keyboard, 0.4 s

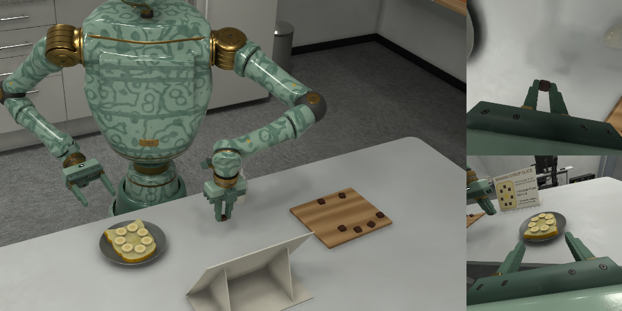R -332 1092 1406, 61 31 -73, -76 -1 -65, 80. L 32 1100 1354, -1 100 1, 88 0 48, 21. Base. Camera 1176, 3 55 83, 100 -6 0

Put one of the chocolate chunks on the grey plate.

L> a105 s40 q1 x1
